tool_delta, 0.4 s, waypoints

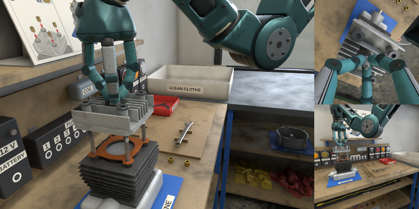R -82 128 381, 0 100 0, 94 0 -34, 5, tips 0 -11 152, 9 5 152, -9 5 152. Base. Camera 1231, -1 37 93, 100 4 0

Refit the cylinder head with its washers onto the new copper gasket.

R500501507500500500523t500526483i469481472m531480472 B500500500
